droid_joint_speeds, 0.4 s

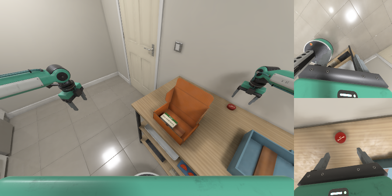R joints 99 65 -116 59 -77 77 -142, 613 -672 991, -1 0 -100, -72 -69 1, 90. L joints 109 69 -115 108 94 -81 117, 533 409 1039, -1 0 -100, 98 -18 -1, 75. Torso joints 703. Base. Head 0 46. Camera 136 -1 1495, 70 0 -72, 0 -100 0

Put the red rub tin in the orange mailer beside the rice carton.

[-0.14, -0.17, 0.04, -0.39, 0.11, -0.01, -0.12, 0.18, 0.00, 0.01, 0.00, 0.01, 0.00, 0.00, 0.00, 0.31, 0.000, 0.000, 0.000, -0.002, 0.00, 0.00]
